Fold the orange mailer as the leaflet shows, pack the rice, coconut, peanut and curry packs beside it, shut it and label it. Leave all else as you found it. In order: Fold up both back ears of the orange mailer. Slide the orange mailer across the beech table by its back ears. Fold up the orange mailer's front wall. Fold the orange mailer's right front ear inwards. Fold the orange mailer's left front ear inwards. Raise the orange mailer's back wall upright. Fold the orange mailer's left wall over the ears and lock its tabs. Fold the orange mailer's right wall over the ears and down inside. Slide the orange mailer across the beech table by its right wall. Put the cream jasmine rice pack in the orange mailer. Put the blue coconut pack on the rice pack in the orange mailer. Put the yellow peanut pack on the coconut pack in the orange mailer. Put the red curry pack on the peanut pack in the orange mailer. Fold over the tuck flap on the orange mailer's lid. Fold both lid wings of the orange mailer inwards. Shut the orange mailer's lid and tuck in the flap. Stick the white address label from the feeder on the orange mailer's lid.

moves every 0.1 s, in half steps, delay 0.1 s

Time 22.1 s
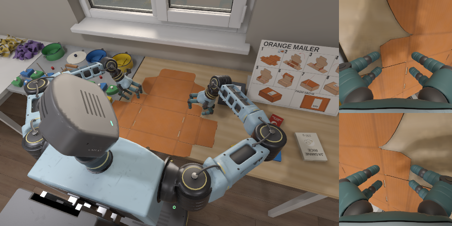C554 R521700396461591512587541473059t519462620i519537620m481537620r481462620e565640316 L439700421539591488587459473060t519538620i519462620m481462620r481538620e362637376

L501516496e505502504
Le505502504
R498504499i500501501m500501501
L501504498
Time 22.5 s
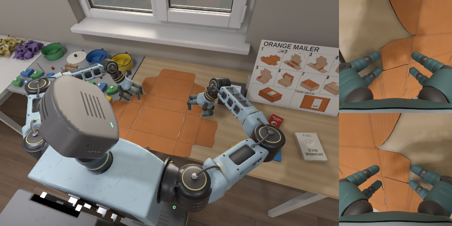C554 R521702395461592512587540473059t519462620i519537619m481537619r481462620e565641316 L439702421539592488587460473059t519538620i519463620m481463619r481538620e362637376

hold
Li500498501m500498501
R494502501i500502501m500502501 L505504496
R489502502 L512502494
R482500504 L518502493
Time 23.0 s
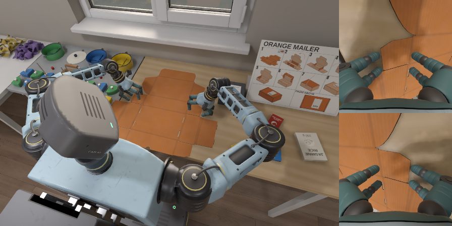C554 R521702395462592512588540473059t519462620i519537620m481537620r481462620e565641316 L439702421538592488588460473059t519538620i519463620m481463620r481538620e363637376

R478500506 L521502491i500498501m500498501
R479496505 L519496491
R486488502i500501501m500501501 L513490492
R489478502 L512478494
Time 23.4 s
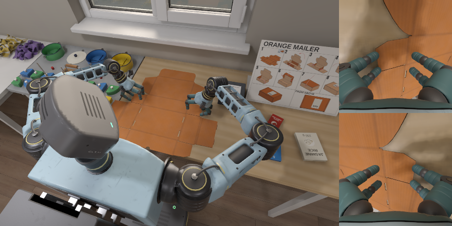C554 R518701396462592512588540473061t519462620i519540620m481540620r481462620e564641318 L442701420538592488588460473062t519538620i519460620m481460620r481538620e364637377

R490466500m500498500 L509466494i500501500m500501500
R487454501504500505500i500497500 L510454493499500494500i500503500m500503500
R483450503503500510500i500495499m500495499 L514450491499500492500i500504499m500504499
R480450503505500516500i500494499m500494499 L519452491495500484500i500505499m500505499
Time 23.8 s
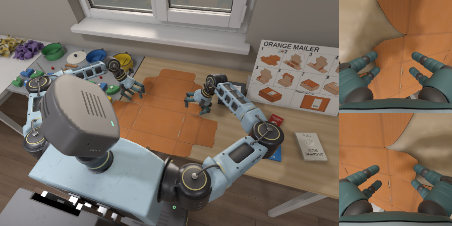C554 R518697397462592512587540473064t519462620i519542621m481542621r481462620e564640318 L443697420539591488587460473064t519538620i519458621m481458621r481538620e364635377

R476454505508500526500m500493499 L523454492492500474500i500506499m500506499
R474458506511500533500i500493498m500493498 L526458492490502466500i500507499
R470462508512500541500m500492498 L531462488488502459500i500507498m500507498
R466470510513500544500i500494498 L535470486487502456500
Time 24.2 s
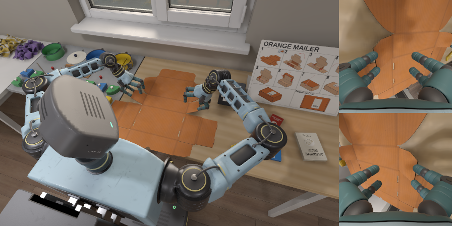C554 R514687398450585516581553475061t519462620i519539620m481540620r481462620e565640316 L446687419551585485581447475062t519538620i519460620m481460620r481538620e361635376

R460480511513500547500i500496500 L541478485484500454500i500506499m500505499
R455490511513500544500 L547490483485500457500
R447502516512500538500i500502502m500501502 L556504481485500462500i500500502m500499502
R440518518509500531500i500506503m500505503 L561520480490500470500i500495503m500495503
